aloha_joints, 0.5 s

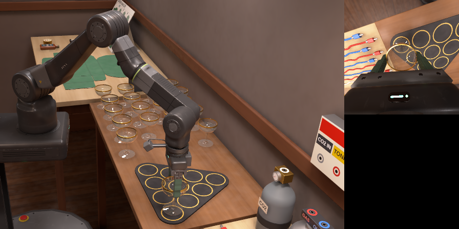R joints 38 58 59 0 63 -39, 521 -449 119, 0 0 -100, 0 100 0, 80. Torso joints 483. Base. Camera 288 -1489 908, 18 87 -45, 98 -17 6
[0.672, 1.018, 1.025, 0.002, 1.095, -0.672, 0.72, 0.483, 0.000, 0.000, 0.000]

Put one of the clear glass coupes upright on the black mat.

[0.671, 1.041, 1.029, 0.002, 1.072, -0.672, 0.87, 0.484, 0.000, 0.000, 0.000]
